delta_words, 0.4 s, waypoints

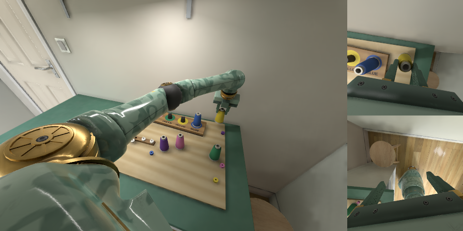R 446 326 -123, 0 100 -1, 3 -1 -100, 110. L 264 404 532, 9 97 23, 93 0 -38, 35. Base. Head 48 39. Camera 545, 0 63 78, 100 0 0

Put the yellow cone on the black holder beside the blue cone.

R right 0 L left 66 up 62 away 12 tipaway 0 close 35 B500500500 E499500
